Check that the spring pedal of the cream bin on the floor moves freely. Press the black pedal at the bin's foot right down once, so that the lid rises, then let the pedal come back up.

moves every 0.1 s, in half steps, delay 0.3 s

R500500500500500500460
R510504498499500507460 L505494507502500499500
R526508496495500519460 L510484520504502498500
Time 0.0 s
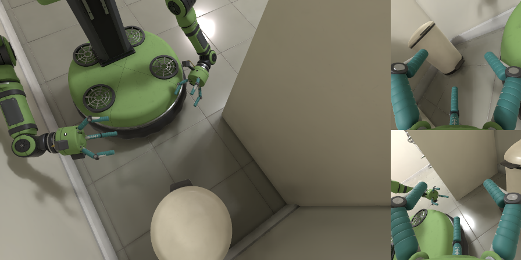C569 R446652303598507519520491402102e366624353 L503694360459507409411517542102e496628421

R546514490489498532460 L519470536505504496500
R561520486484498545460 L527456551507504495500
R570524480480498551460 L533446560509504494500
R573524477475498556462 L535442564510504494500
R571524473471500557500 L535440565510506494500
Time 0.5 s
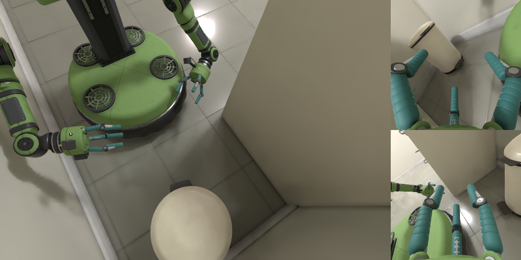C569 R451654303596518519521490403045e365623352 L505692363457509410412517544102e493628425

R570524469469500556500 L538440567510506494500
R567522468466502555500 L538440567509506494500
R564522465464502554500 L538440567509506494500
R560522462464502554500 L536440567509506494500
R558520461461502553500 L536440567510506494500
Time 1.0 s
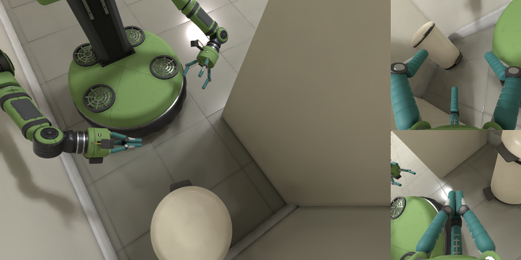C569 R465659298582555515528483406002e368622341 L512680375455518413414517548102e486626440

R557520459461504553500 L536440567510506494500
R555518460458504552500 L537440565510506494500
R551516460461506548500 L536444561509506494500
R545514462464506545500 L532448558509506494500
R537510468469506536500 L526458548507504497500
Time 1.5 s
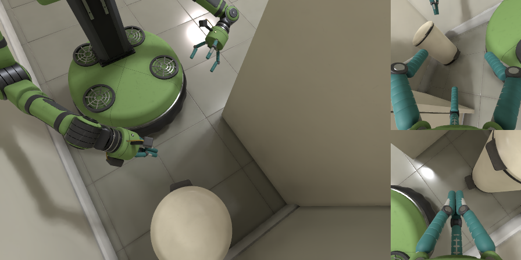C569 R477664291557582497536472411002e383622330 L519669389453526416417518552102e487621452

R529506475475504530500 L522466538506502498500
R519504484482502520500 L514478524504502498500
L508488514
L502494506
hold
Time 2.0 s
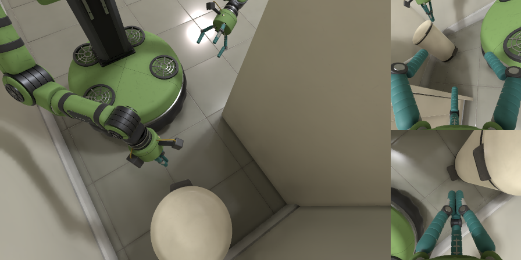C569 R485666285533591477541464416002e401620326 L525660399451532419419517556102e489616460

hold
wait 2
R500504500 L500506500
R500514500e500514500 L500514500e499514498
R500526500e500526500 L500526500e500526500
R501538502e500540500 L500536500e500540500
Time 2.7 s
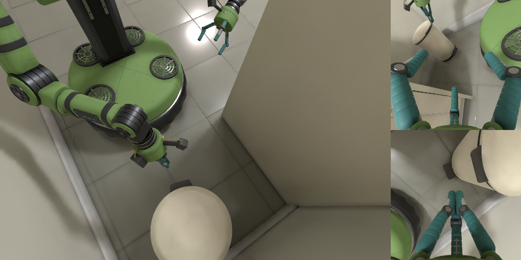C569 R486666284530592474543463418002e404620325 L526659400451533419419517556102e490615461

R501548502e500548500 L500546500e500548500
R500558500e499554503 L500558500e501554497
R500566500e499556503 L500566500e503558497
R500566500e499558503 L500566500e503558497
R500562500e499558503 L500562500e502558499
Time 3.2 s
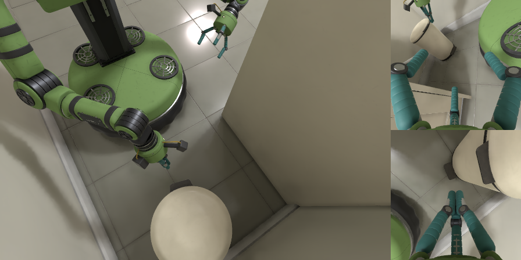C569 R486673284530592474543463418002e404625326 L526665400451533419419517556102e490620461

R500558500e500558500 L500560500e500558500
R500556500e500558500 L500558500e500558500
R500558500e500558500 L500558500e500558500
R500556500e500558500 L500556500e500558500
R500558500e500558500 L500558500e500558500
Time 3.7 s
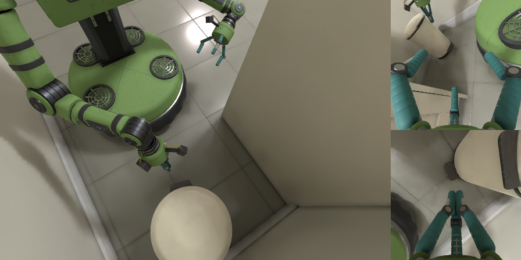C569 R486685284530592474543463418002e404636326 L526677400451533419419517556102e490632461

R500556500e500558500 L500556500e500558500
R500558500e500558500 L500558500e500558500
R500556500e500558500 L500558500e500558500
R500558500e500558500 L500560500e500558500
R500556500e500558500 L500558500e500558500
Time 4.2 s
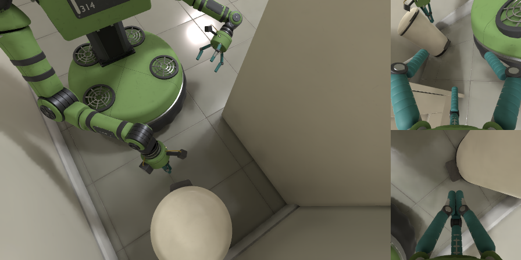C569 R486696284530592474543463418002e404647326 L526689400451533419419517556102e490643461

R500558500e500558500 L500558500e500558500
R500558500e500558500 L500558500e500558500
R500556500e500558500 L500556500e500558500
R500556500e500558500 L500556500e500558500
R500558500e500558500 L500558500e500558500
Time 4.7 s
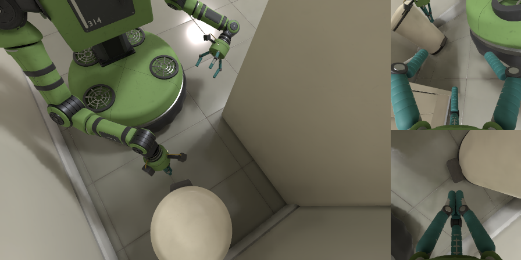C569 R486708284530592474543463418002e404659326 L526700400451533419419517556102e490654461

R500558500e500558500 L500558500e500558500
R500558500e500558500 L500558500e500558500
R500558500e500558500 L500558500e500558500
R500558500e500558500 L500556500e500558500
R500558500e500558500 L500558500e500558500
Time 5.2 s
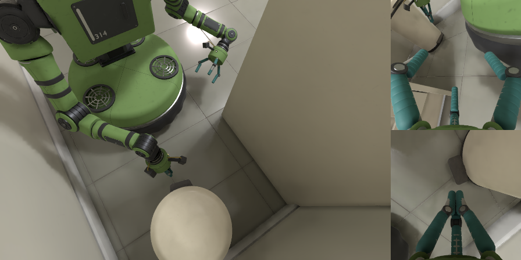C569 R486719284530592474543463418002e404670326 L526712400451533419419517556102e490666460

R500554500e499558498 L500554500e499556503
R500548500e498556496 L500548500e498556505
R500536500e498548496 L500538500e498546505
R500526500e499534498 L500526500e497532503
hold
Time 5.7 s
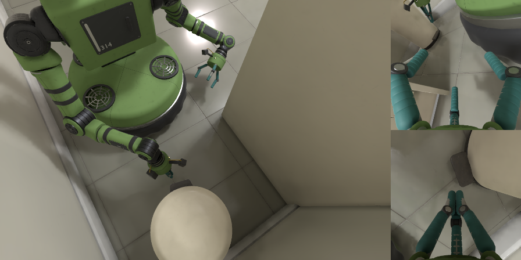C569 R486730284530592474543463418002e404681326 L526723400451533419419517556102e490677461

hold
L500502500
hold
hold
R512508487
R525516472
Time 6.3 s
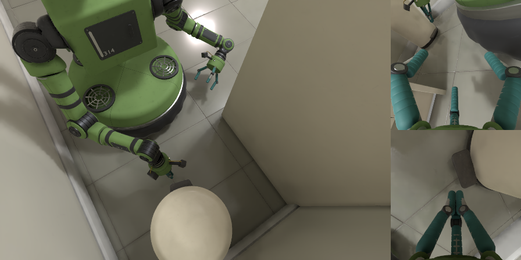C569 R486734284530592474543463418002e404688326 L526727400451533419419517556102e490683461

R538528456
R546538449
R540546451
R535548460497500499500
R525546470
R518542480
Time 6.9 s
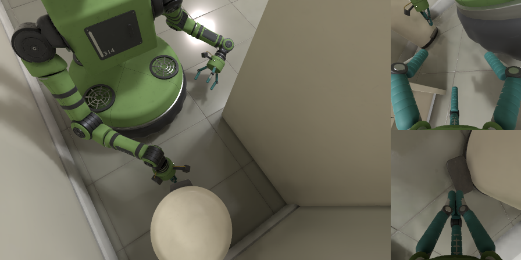C569 R491738279530592474543463417002e411685324 L526727400451533419419517556102e490683461

R508538488
R504536494
R499534498
R499532498
R498542501
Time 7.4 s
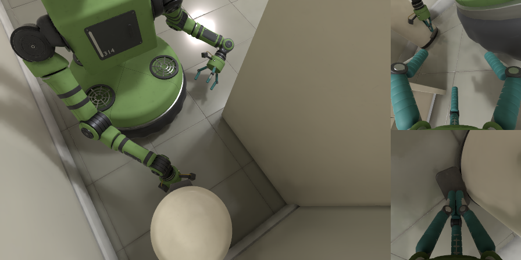C569 R496747273530592474543462418002e419681322 L526727400451533419419517556102e490683461

R498546501
R498548501
R498546501
R498542501
R498536501
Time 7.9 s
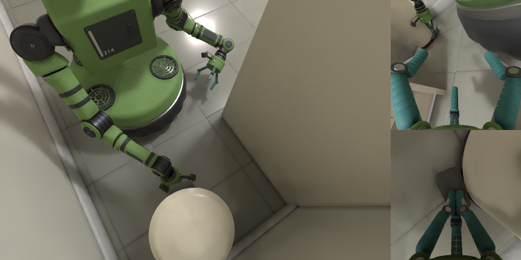C569 R496750272530592473543462418002e421681323 L526727400451533419419517556102e490683461

R498528501
hold
hold
hold
hold
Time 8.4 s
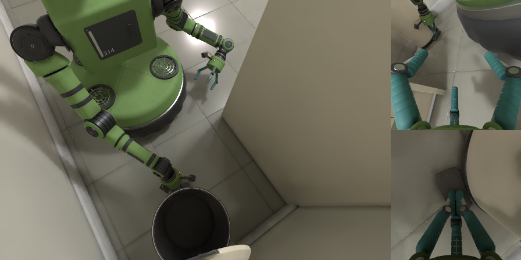C569 R496755272530591473543462418002e423680323 L526727400451533419419517556102e490683461

R496508502
R496500502
R496492502
R496486502
R498478501
R500476500
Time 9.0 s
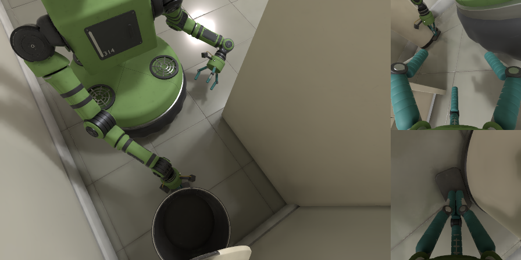C569 R496755272530591473542462418002e423680323 L526727400451533419419517556102e490683461

R500478500e490500491
R500480500
R500480500
R500480500
R501474502
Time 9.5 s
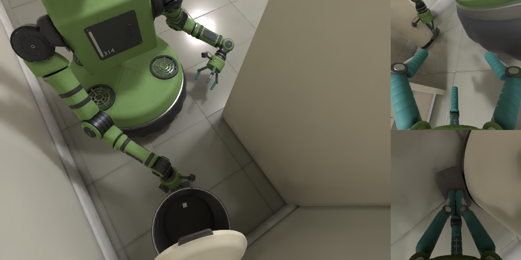C569 R496751273530592473543462418002e421681323 L526727400451533419419517556102e490683461

R498468505
R494450511
R488432518500500500540
R479418534500500500540
R470412547501500502540
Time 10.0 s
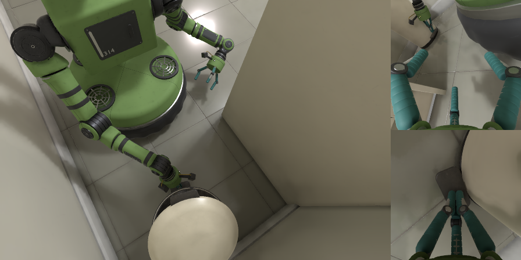C569 R496746273530591473542462418002e419681322 L526727400451533419419517556102e490683461

R461418559501500502540e447520509
R457428565501500502540e448520510
R462446561500500500540
R468460550500500500522
R479478532
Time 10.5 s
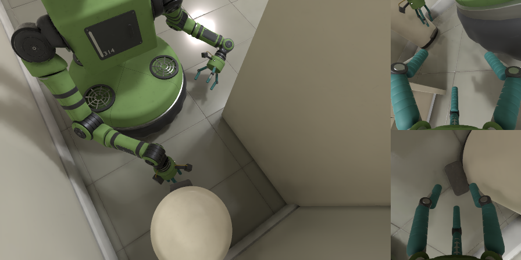C569 R491730281530591473542462418067e411685323 L526727400451533419419517556102e490683461

hold
hold
hold
hold
hold
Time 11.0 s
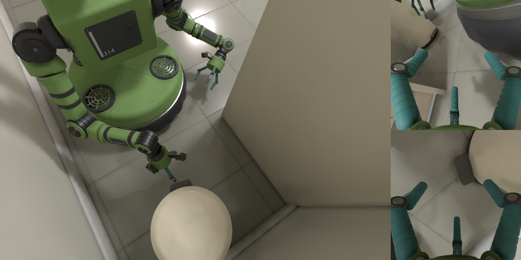C569 R486724288530591473542462418101e404688325 L526727400451533419419517556102e490683461

hold
hold
hold
hold
hold
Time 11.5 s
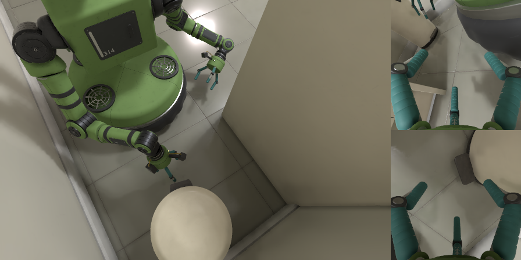C569 R486724288530591473542462418101e404688326 L526727400451533419419517556102e490683461

hold
hold
hold
hold
hold
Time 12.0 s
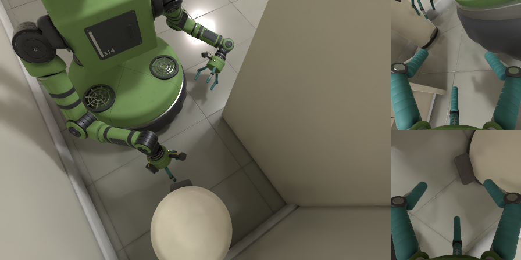C569 R486724288530591473542462418101e404688326 L526727400451533419419517556102e490683461

done
